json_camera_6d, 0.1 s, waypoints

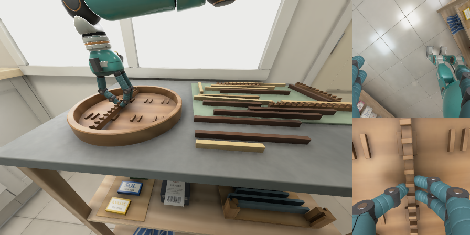R -182 -52 383, 10 84 54, 99 -3 -14, 7, tips 0 -13 145, 12 11 146, -12 11 146. L -433 25 -257, 1 84 54, 69 -39 60, 126, tips 0 75 145, 12 -74 147, -12 -74 147. Base. Head -46 33. Camera 196, 0 -84 -54
{"right": {"position": [-0.182, -0.052, 0.383], "rotation": [0.103, -0.545, 0.832, 0.990, -0.029, -0.142], "gripper": 0.007, "thumb": [0.000, -0.013, 0.145], "index": [0.012, 0.011, 0.146], "middle": [-0.012, 0.011, 0.146]}, "left": {"position": [-0.433, 0.025, -0.257], "rotation": [-0.719, -0.372, 0.587, 0.695, -0.392, 0.603], "gripper": 0.126, "thumb": [0.000, 0.075, 0.145], "index": [0.012, -0.074, 0.147], "middle": [-0.012, -0.074, 0.147]}, "base": [0.000, 0.000, 0.000], "head": [-0.800, 0.567]}

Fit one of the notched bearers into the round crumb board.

{"right": {"position": [-0.180, -0.047, 0.387], "rotation": [0.105, -0.547, 0.830, 0.994, 0.071, -0.079], "gripper": 0.000, "thumb": [0.000, 0.001, 0.139], "index": [0.012, 0.000, 0.142], "middle": [-0.012, 0.002, 0.142]}, "left": {"position": [-0.434, 0.026, -0.257], "rotation": [-0.719, -0.372, 0.587, 0.695, -0.392, 0.603], "gripper": 0.126, "thumb": [0.000, 0.075, 0.145], "index": [0.012, -0.074, 0.147], "middle": [-0.012, -0.074, 0.147]}, "base": [0.000, 0.000, 0.001], "head": [-0.799, 0.567]}
